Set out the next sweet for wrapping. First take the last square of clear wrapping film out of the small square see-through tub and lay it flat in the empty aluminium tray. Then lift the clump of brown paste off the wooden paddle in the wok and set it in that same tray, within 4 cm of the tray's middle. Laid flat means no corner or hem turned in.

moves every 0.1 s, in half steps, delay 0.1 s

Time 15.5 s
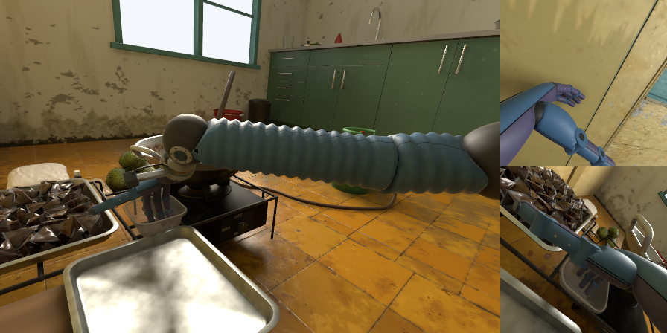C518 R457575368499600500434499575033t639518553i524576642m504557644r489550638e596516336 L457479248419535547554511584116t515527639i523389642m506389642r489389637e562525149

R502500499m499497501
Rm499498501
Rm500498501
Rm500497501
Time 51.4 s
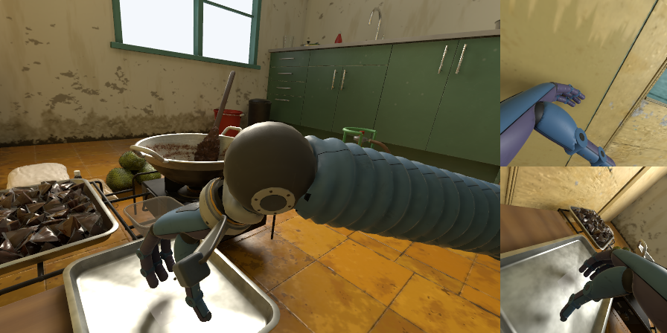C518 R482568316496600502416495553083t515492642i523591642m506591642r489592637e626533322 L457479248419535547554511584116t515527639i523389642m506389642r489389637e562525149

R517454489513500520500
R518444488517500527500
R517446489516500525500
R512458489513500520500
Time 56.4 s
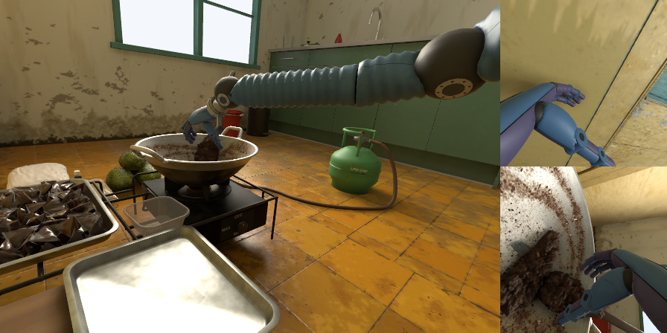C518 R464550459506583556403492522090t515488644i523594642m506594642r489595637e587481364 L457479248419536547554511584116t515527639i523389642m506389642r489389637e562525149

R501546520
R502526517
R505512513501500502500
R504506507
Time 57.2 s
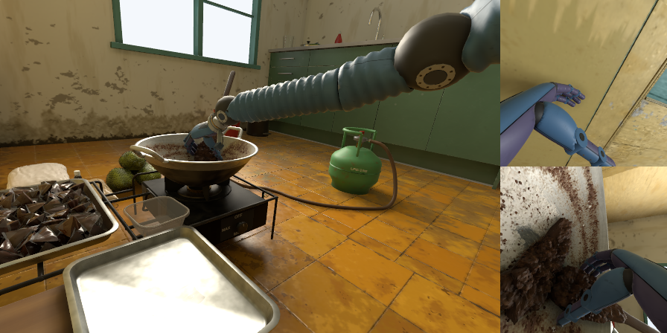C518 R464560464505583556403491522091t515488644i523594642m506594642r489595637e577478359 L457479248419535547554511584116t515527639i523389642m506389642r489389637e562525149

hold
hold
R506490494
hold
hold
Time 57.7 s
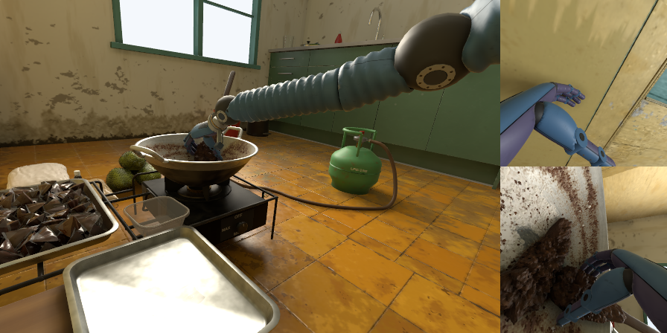C518 R465559464506583556403491522091t515488644i523594642m506594642r489595637e578479360 L457479248419535547554511584116t515527639i523389642m506389642r489389637e562525149

R504494495
hold
hold
Rt500504497i500497500m500497500r500497500
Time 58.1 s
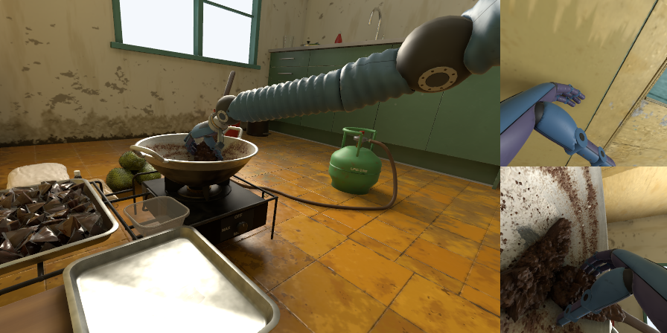C518 R465559464505583556403491522091t515488644i523594642m506594642r489595637e578479360 L457479248419535547554511584116t515527639i523389642m506389642r489389637e562525149

Rt500507498i500493500m500493500r500493500
Rt500511499i500490500m500490500r500490500
Rt500513502i500488500m500489500r500489500
Rt500501501i500488500m500501500r500488500
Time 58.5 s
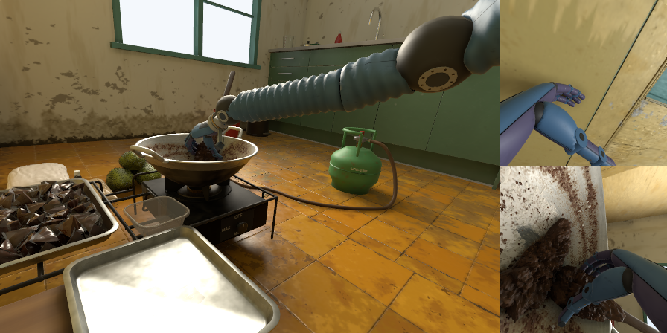C518 R465559464505583556403491522083t515490641i523589642m506588642r489589638e578479360 L457479248419535547554511584116t515527639i523389642m506389642r489389637e562525149

Rt500506502i500498500m500499499r500499500
Rt500509503i499497500m500498499r501499499
Rt500512503r501499499
Rr500499500
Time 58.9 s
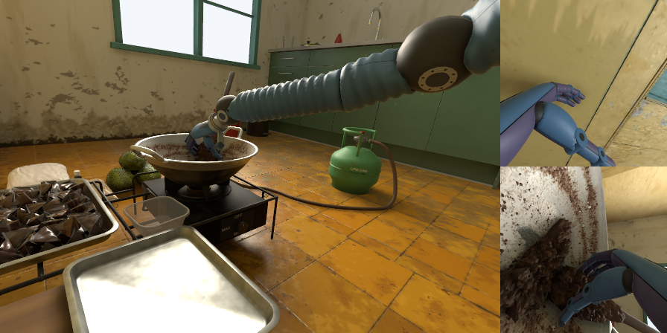C518 R465559464505583556403491522082t515490641i523588642m506587642r489588637e578479360 L457479248419536547554511584116t515527639i523389642m506389642r489389637e562525149

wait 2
R503492496r500499500
hold
R502490495
R502488495
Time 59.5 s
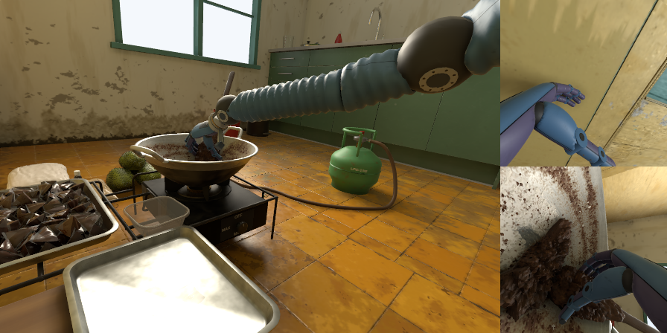C518 R465559464506583556403491523080t515492641i523588643m506587642r489588638e579479360 L457479248419535547554511584116t515527639i523389642m506389642r489389637e562525149

R502486492
R502486492t499508502
R501486493t499509503i500495500
R500482491t500510503m500497500
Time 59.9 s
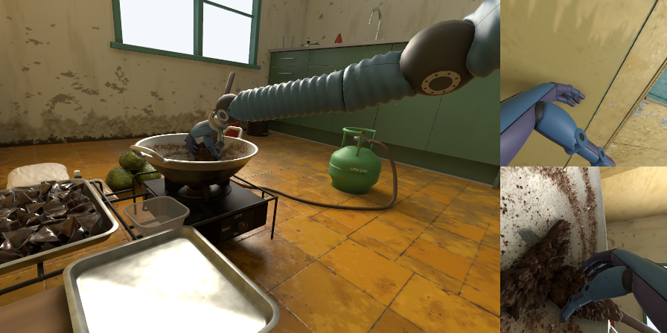C518 R465558463505583556403491523078t515494642i523588643m506587642r489588638e581480361 L457479248419535547554511584116t515527639i523389642m506389642r489389637e562525149

R502480487t500510502i500494499
R502476487t500511502r500498500
R500468487t500511502i500493499m500496499
R500460484t500513502i499492499m500495499
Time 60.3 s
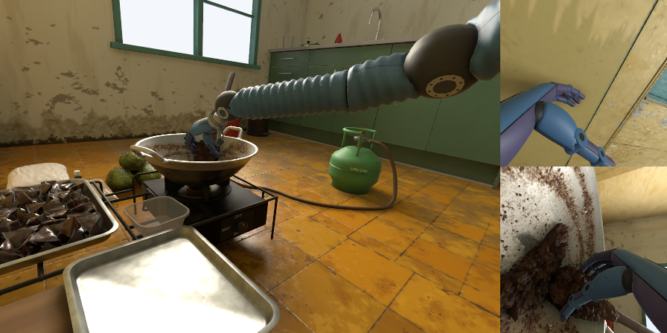C518 R464555461505583556403491522075t515497642i523587642m506587642r489588638e585481363 L457479248419535547554511584116t515527639i523389642m506389642r489389637e562525149

R499458482m500494499
R499458482t500512503i499491500
R500464487t500513503i500491500m500493500
R501474493i500491500
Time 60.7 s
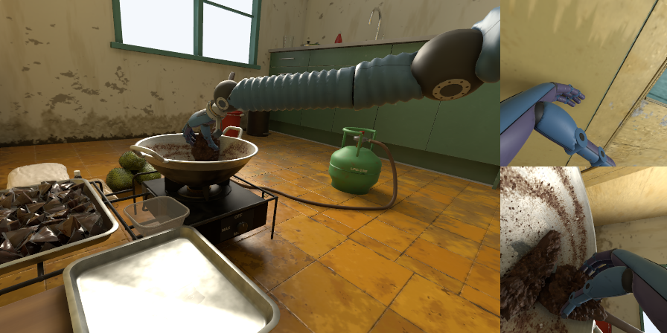C518 R464548458505583556403491522070t516499643i523585642m506585642r489588638e590481365 L457479248419535547554511584116t515527639i523389642m506389642r489389637e562525149

R500484496r500498500
Ri499492499
Ri499492499
Rm500495499
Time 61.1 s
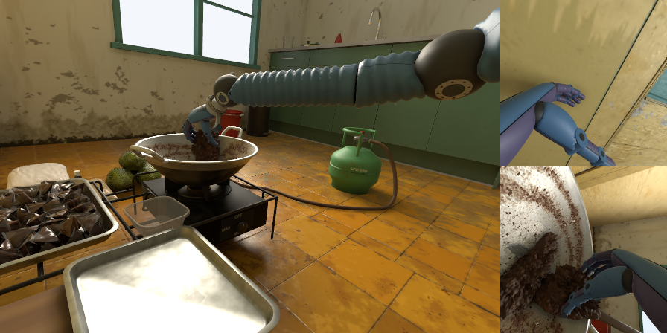C518 R464546457505583556403491522068t516500643i523583642m506583642r489587638e590481366 L457479248419536547554511584116t515527639i523389642m506389642r489389637e562525149

Rt499513502r500498499
Ri500492499
Rm500495499
R499494498r500498500
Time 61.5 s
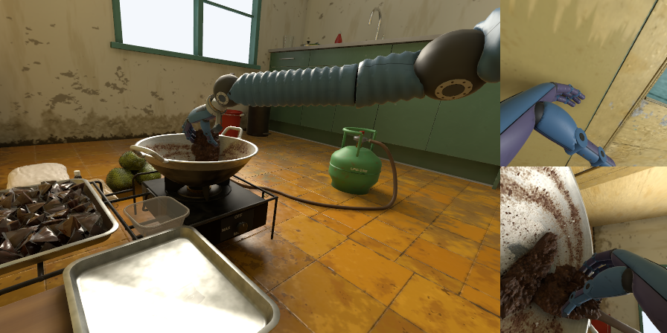C518 R464546457505583556403491522066t515501643i523583642m506583642r489586637e590481366 L457479248419535547554511584116t515527639i523389642m506389642r489389637e562525149

Ri499492499m500494499
Rt500513502
Ri499492499
Ri500492499r500498500
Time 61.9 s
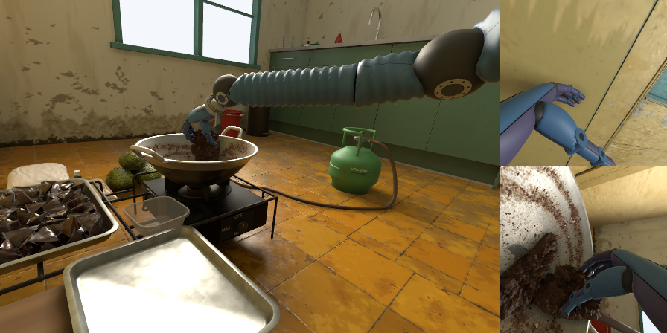C518 R463546457505583556403491522065t515502643i523582642m506582642r489586637e590481366 L457479248419535547554511584116t515527639i523389642m506389642r489389637e562525149

Ri500491499
R504486491499500503500m500494499
R506472477497498506500t500513502e522502511
R508454460491498509500
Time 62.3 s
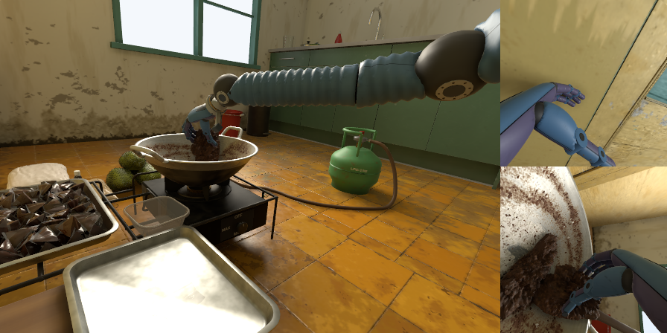C518 R464544455503583555403489522063t515502643i523581642m506581642r489585637e593482367 L457479248419536547554511583116t515527639i523389642m506389642r489389637e562525149

R511440444489498513500r500498500
R511436433488496516500t500513502i499492499
R513438432489496517500m500494499
R512442425487496518500
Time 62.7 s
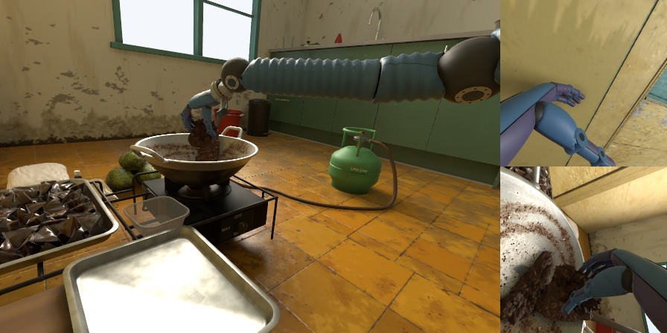C518 R465533442493587548404481521062t515503643i523580642m506580642r489585637e608483372 L457479248419535547554511584116t515527639i523389642m506389642r489389637e563525149

R514448415486496517500t500513502i500492499
R515456406486496517500i500492499r500498500
R516466398485496519500
R516474394485496519500t500513502i499492499
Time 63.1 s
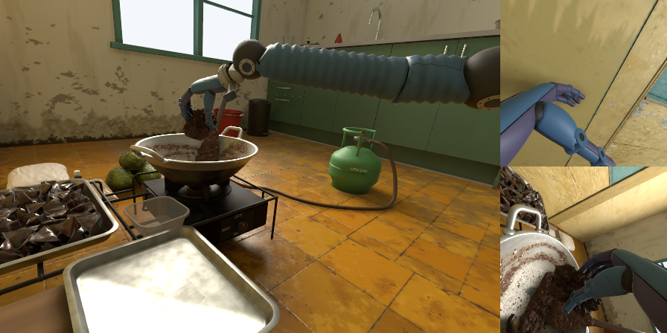C518 R467524422480590539407470520061t515504643i523580642m506579642r489584637e621486374 L457479248419535547554511583116t515527639i523389642m506389642r489389637e563525149

R516478391485494519500i499492499
R516480391485494519500m500495499r500498500
R516488391485496519500t500513502
R515498392486496517500i500492499
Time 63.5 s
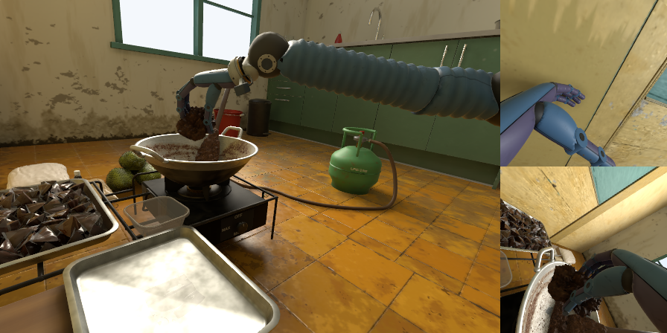C518 R470521398466589529411459521060t515504644i523579642m506579642r489584637e631495369 L457479248419535547554511583116t515527639i523389642m506389642r489389637e563525149

R514508395485496510500m500495499e521550464
R511516399487498505500r500498500e512544464
R510526399490498499500t500514502
R510536399490498494500
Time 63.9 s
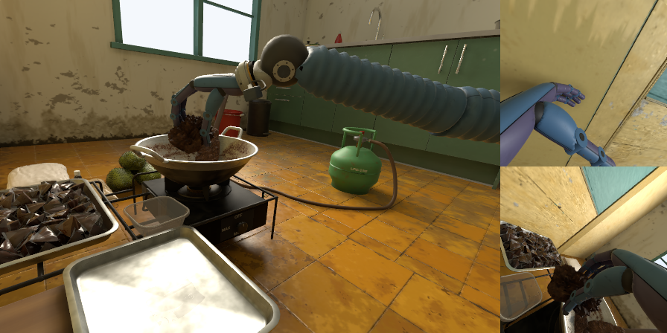C518 R472525376461590520413457523059t515504644i523578642m506578642r489583637e635505361 L457479248419535547554511584116t515527639i523389642m506389642r489389637e562525149

R511546401489498492500i499492499
R510550404489498492500m500495499
R508550405489498492500
R509550402489498492500
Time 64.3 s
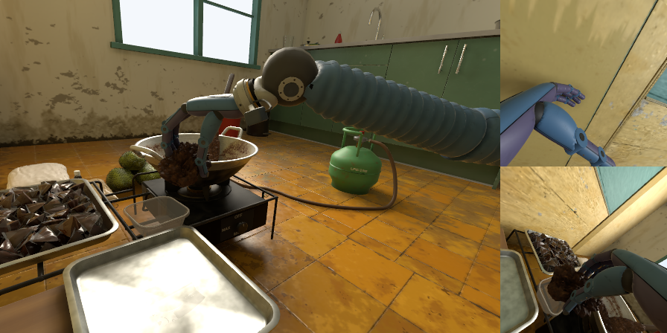C518 R475537355466593512410464525058t515505644i523577642m506578642r489583637e635514352 L457479248419535547554511584116t515527639i523389642m506389642r489389637e562525149

R509550402488498495500r500498500
R510550404490498494500
R510550404490498494500t501512502
R510550408489498492500
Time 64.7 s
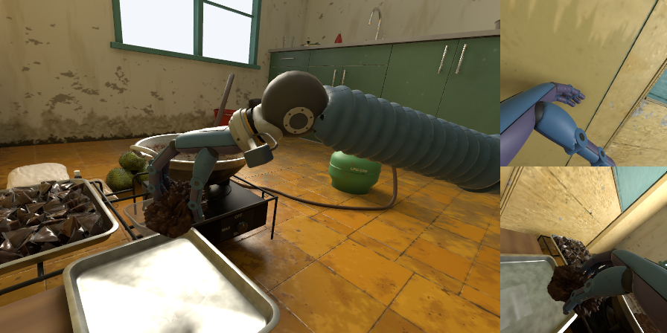C518 R477549334470595504408470526057t515505644i523577642m506577642r489583637e635523341 L457479248419535547554511584116t515527639i523389642m506389642r489389637e562525149

R507552417489498492500t501511502i500494499
R504546436490498490500
R502538461491500487500t500510501e480506488
R499530482493500483500e473496501
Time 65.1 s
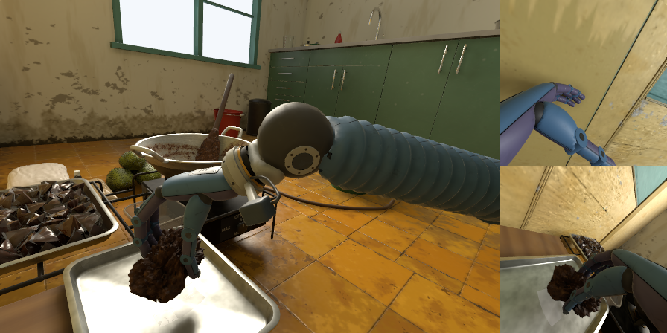C518 R478560320478597497406480528057t515505644i523577642m506577642r489583637e633527334 L457479248419536547554511584116t515527639i523389642m506389642r489389637e562525149

R499530494494500480500
R497528499492500481500
R496526500493500483500t500508501i499495499
R496518502494500485500
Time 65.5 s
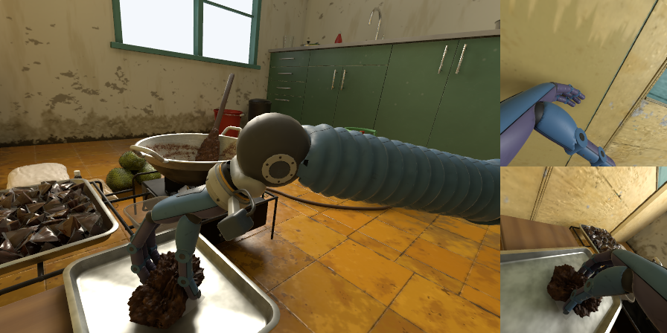C518 R478567319491599492404494528057t515505643i523577642m506577642r489583637e627526334 L457479248419536547554511584116t515527639i523389642m506389642r489389637e563525149

R498512501496500488500t500507501i500496499
R500504500t500506501
R502500499m499497499r500499500
hold
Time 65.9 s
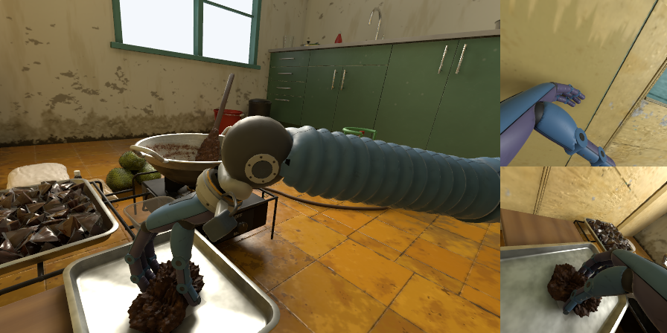C518 R478569319496599490404499528057t515505643i523577642m506577642r489583638e625525335 L457479248419535547554511584116t515527639i523389642m506389642r489389637e563525149

Rt500507501m500496499
Rt500508501i499495499
R500498500t500508502
Rt500502502i499500500m500501500r500502500
Rt500490501i500509500m500510500r500507500
Rt500486500i500516500m500516500r500511500
Rt500483499i501515500m500515500
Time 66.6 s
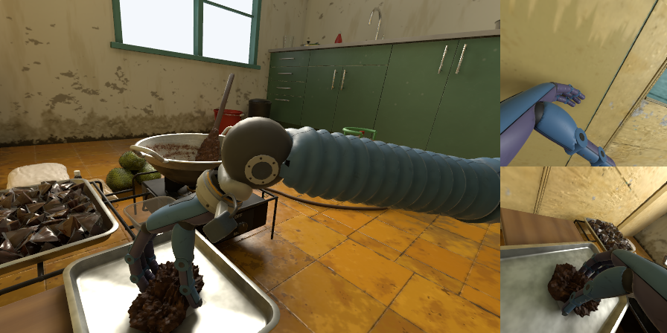C518 R478570319497599490404500528073t515497645i523586642m506586642r489590638e625525335 L457479248419536547554511584116t515527639i523389642m506389642r489389637e563525149

Rt500490499i500508500m500508500r500506500
Rt500496500i500502500r500502500
hold
R502494499
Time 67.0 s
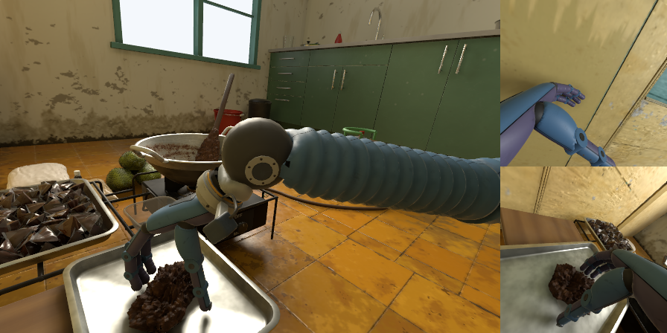C518 R478570319496599490404499528091t515488644i523594642m506594642r489595638e625525335 L457479248419535547554511584116t515527639i523389642m506389642r489389637e562525149

R502484499
R502472499
R502458499
R507448496
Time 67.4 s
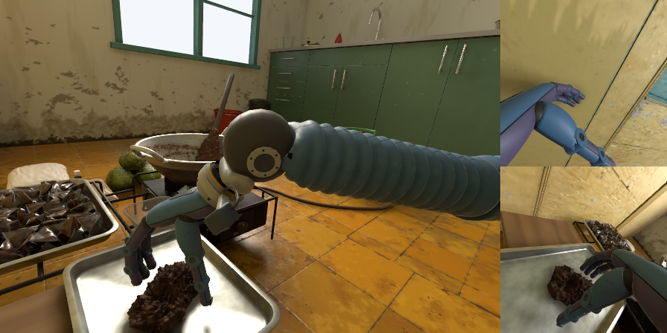C518 R478565319496599490404499528091t515488644i523594642m506594642r489595638e624525336 L457479248419535547554511584116t515527639i523389642m506389642r489389637e562525149

R527436490505500509500
R548430483510500519500
R566428476515502528500
R576426473517502532500
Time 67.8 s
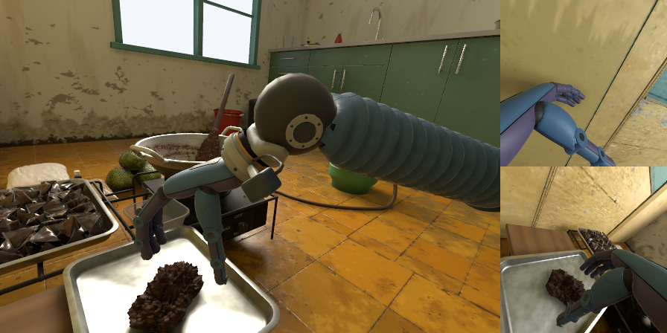C518 R487551317484599497405485529091t515488644i523594642m506594642r489595638e636525337 L457479248419535547554511583116t515527639i523389642m506389642r489389637e563525149

R581428470517502532500
R581428473517502532500
R576434473516502530500
R566442476514500526500
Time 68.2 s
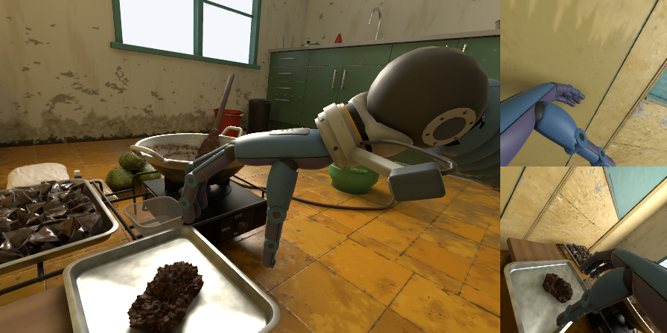C518 R502537311462592509412461527091t515488644i523594642m506594642r489595638e659528332 L457479248419535547554511583116t515527639i523389642m506389642r489389637e563525149

R550456482511500521500
R534470486508500514500e545504478
R519484492504500507500e522502490
Re507502496
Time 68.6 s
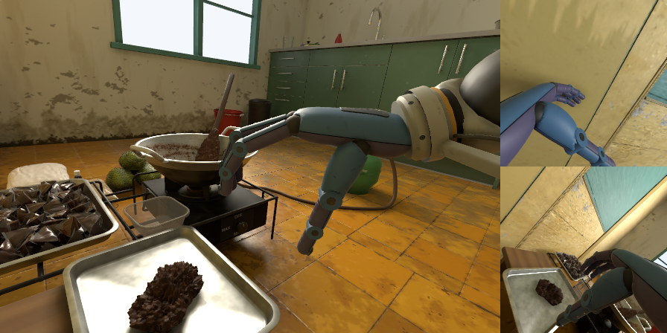C518 R509530309452587514417450524091t515488644i523594642m506594642r489595638e669528328 L457479248419535547554511583116t515527639i523389642m506389642r489389637e562525149

hold
R500496500
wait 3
R500498500
hold
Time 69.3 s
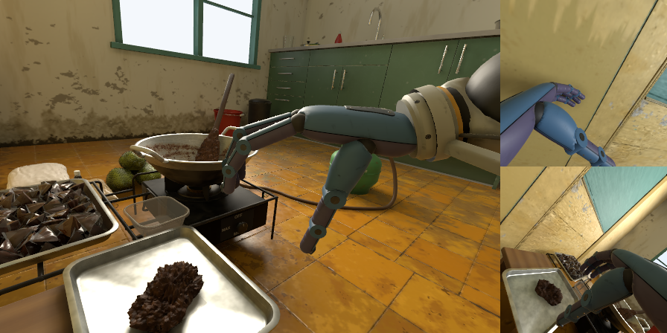C518 R509530309452587514417450524091t515488644i523594642m506594642r489595638e669528327 L457479248419535547554511584116t515527639i523389642m506389642r489389637e562525149

hold
hold
hold
hold
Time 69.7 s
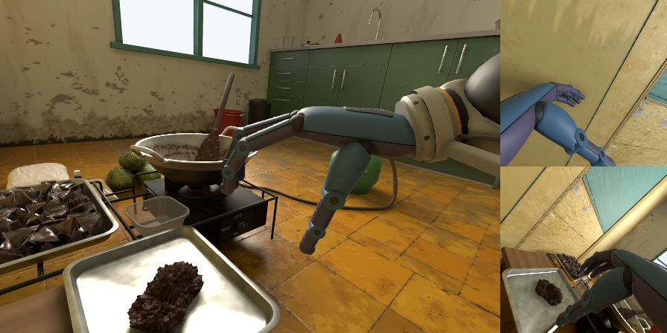C518 R509530309452587514417450524091t515488644i523594642m506594642r489595638e669528327 L457479248419535547554511584116t515527639i523389642m506389642r489389637e562525149

hold
hold
hold
hold
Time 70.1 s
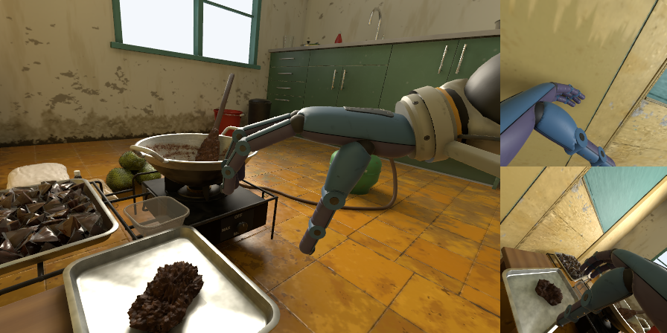C518 R509530309452587514417450524091t515488644i523594642m506594642r489595638e669528327 L457479248419535547554511584116t515527639i523389642m506389642r489389637e562525149

done
